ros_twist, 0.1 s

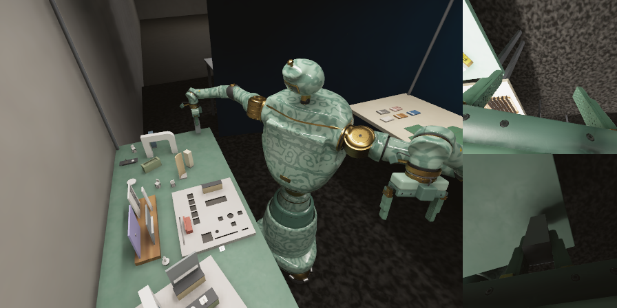R 49 -785 99, 0 -1 -100, -59 -81 0, 29. L 313 452 367, 20 16 -97, -60 80 1, 110. Base. Camera 909 369 908, -57 -55 -62, -67 74 -5

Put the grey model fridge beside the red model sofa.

right_twist: {linear: {x: 0.154, y: 0.161, z: 0.100}, angular: {x: 0.01, y: 0.03, z: -0.28}}
right_gripper: {position: 0.000}
left_twist: {linear: {x: 0.000, y: 0.000, z: 0.000}, angular: {x: 0.00, y: 0.00, z: 0.00}}
left_gripper: {position: 0.110}
cmd_vel: {linear: {x: 0.000, y: 0.000}, angular: {z: 0.00}}
